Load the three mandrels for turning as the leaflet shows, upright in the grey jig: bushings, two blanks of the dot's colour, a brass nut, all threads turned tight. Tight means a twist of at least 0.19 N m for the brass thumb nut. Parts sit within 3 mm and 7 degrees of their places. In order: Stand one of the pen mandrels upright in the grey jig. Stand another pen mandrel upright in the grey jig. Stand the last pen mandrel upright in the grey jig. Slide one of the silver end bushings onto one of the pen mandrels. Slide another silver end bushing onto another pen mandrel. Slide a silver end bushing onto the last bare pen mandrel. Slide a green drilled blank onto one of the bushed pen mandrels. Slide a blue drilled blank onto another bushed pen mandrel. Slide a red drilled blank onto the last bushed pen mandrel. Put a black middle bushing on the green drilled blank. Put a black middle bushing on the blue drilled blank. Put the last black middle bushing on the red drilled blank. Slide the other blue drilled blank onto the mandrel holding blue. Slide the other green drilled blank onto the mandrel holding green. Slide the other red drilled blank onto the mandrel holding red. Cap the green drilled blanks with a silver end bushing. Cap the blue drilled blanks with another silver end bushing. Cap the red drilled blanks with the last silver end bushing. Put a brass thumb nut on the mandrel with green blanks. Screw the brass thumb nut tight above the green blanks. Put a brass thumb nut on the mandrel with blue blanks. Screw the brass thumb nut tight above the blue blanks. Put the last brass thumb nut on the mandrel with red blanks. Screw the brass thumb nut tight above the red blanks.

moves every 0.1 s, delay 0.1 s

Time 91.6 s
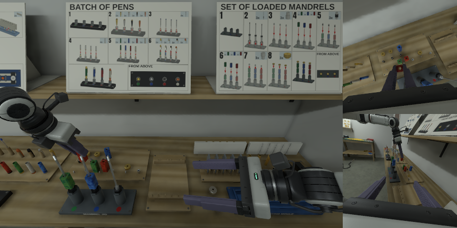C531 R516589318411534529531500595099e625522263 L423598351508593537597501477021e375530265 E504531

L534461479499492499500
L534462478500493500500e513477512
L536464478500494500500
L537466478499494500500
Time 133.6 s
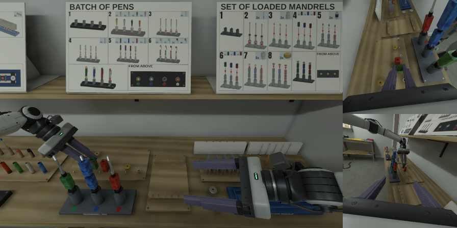C531 R516589318411534529531500595099e626522263 L426616357561579499499500400021e390545286 E504531

L498455473
L499449474e479479472
L499446476e484480476
L498446478e488484479
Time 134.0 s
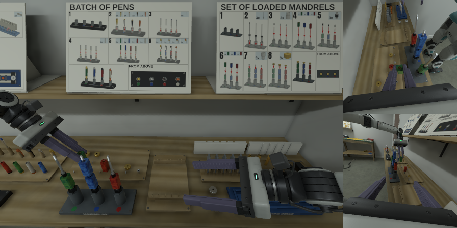C531 R516589318411534529531500595099e626522263 L425596346562579500499501400021e379537273 E504531

L497446479e491486483
L498447478
L499452476
L499461474
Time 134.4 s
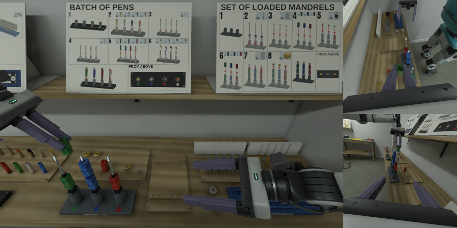C531 R516590318411534529531500595099e625522263 L424573337562579500499501400021e374531264 E504531

L499477476499500500500
L499492480
L500500489
L500500497
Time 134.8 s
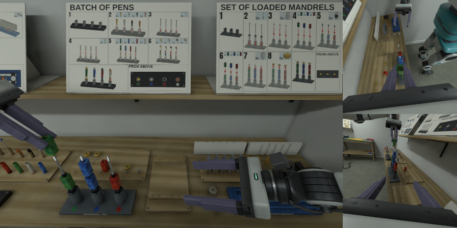C531 R516590318411534529531500595099e626522263 L423565327561579500500500400021e370531256 E504531

hold
hold
hold
L500505500
L500512500
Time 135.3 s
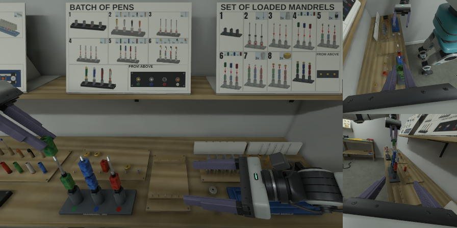C531 R516590318411534529531500595099e626522263 L423565327562579499499500400021e370531256 E504531

L500521500
L500528500
L500532500
L500533500
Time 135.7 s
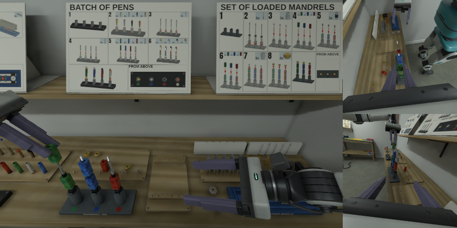C531 R516590318411534529531500595099e626522263 L423573327562579499499500400021e370533254 E504531

L499527500
L499518500
L500509500
hold
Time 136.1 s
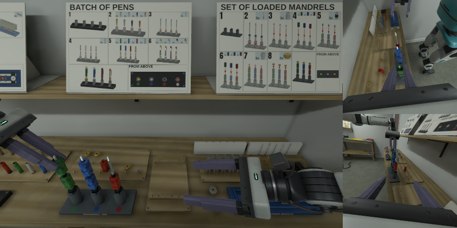C531 R516590318411534529531500595099e626522263 L423585327562579499499500400021e369536253 E504531

hold
hold
hold
L500500500500500500512
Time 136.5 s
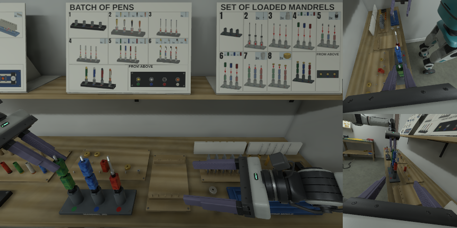C531 R516590318411534529531500595099e626522263 L423586327562579500499500400021e369536253 E504531

hold
hold
hold
hold
hold
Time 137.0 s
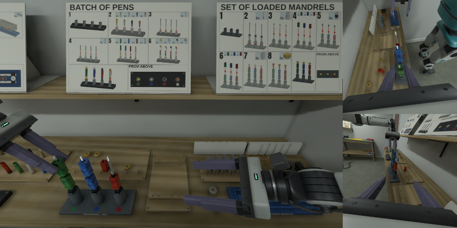C531 R516590318411534529531500595099e626522263 L423586327562579500499500400033e369536253 E504531

L500493500
L500480500
L501471500e502491503
L501470500501501500500
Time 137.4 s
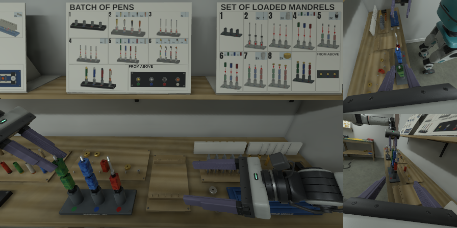C531 R516590318411534529531500595099e626522263 L423583327562579499499500400033e369535253 E504531

L505477505502501500500
L513489513503501500500
L520504521504502500500
L523521527505503500500
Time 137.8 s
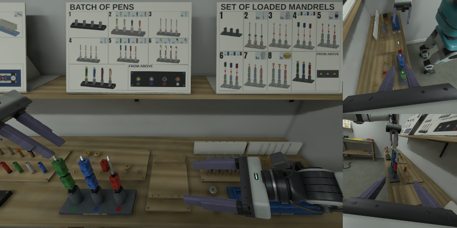C531 R516589318411534529531500595099e626522263 L426572330562579501498503400033e370532256 E504531

L521535530506503500500
L515544531506502500500
L509548532506502500500e512509523
L505550532506502500500e514509524
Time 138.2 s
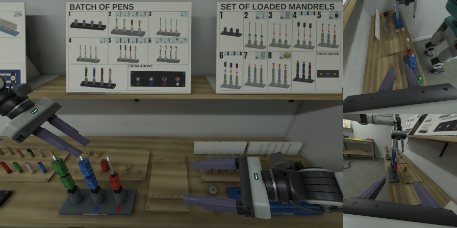C531 R516589318411534529531500595099e625522263 L435585342562579504494510401033e375533266 E504531

L501548531506501501500
L498543528505501501500
L497535522504501500500
L497527515504500500500
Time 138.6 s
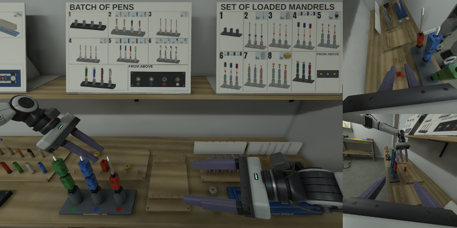C531 R516590318411534530531500595099e626522263 L436606355562578508490517402033e382539277 E504531

L498517508
L499507503501500501500
hold
hold
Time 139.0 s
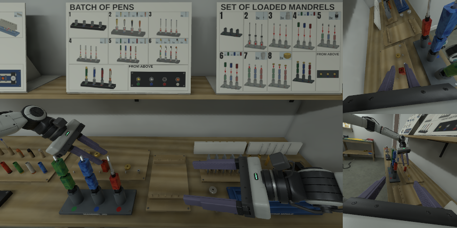C531 R516590318411534529531500595099e626522263 L435614359562578510490520403033e385543280 E504531

hold
hold
L500503500496500500500
L500507500492500500500
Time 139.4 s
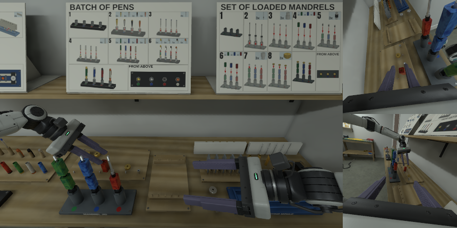C531 R516590318411534529531500595099e626522263 L435613359561578510489520403033e385543280 E504531

L500510500490500500500
L500511500489500500500
L500510500490500500500
L500509500493500500500
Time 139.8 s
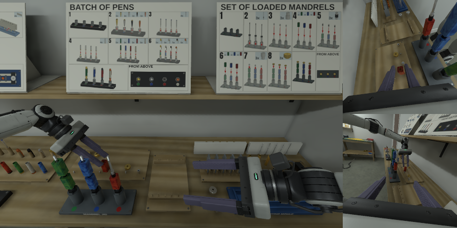C531 R516590318411534529531500595099e626522263 L435618359562579497490505401033e392545287 E504531

L500511500
L500513500499500501478
L500508500
hold
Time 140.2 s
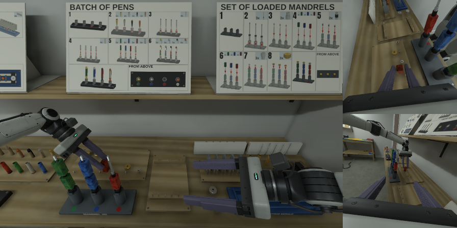C531 R516590318411534529531500595099e626522263 L435622359561579493489500401029e398549291 E504531

hold
L499500500
hold
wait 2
L500491499e496491497
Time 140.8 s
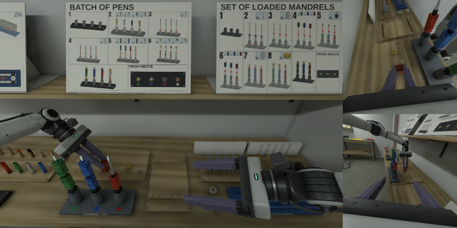C531 R516590318411534529531500595099e626522263 L435623359561579494490500401021e398549291 E504531

L500482496500499499500e489488494
L501475487500499496500e479486485
L502472477499499494500
L506464471499498494500
